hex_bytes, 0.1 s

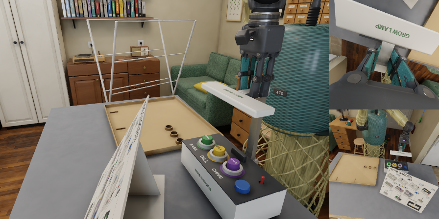R 220 165 528, 1 100 0, -35 0 94, 28. Base. Camera 1317, 0 39 92, 100 0 0

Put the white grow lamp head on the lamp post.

800800800800800800A3D800800800
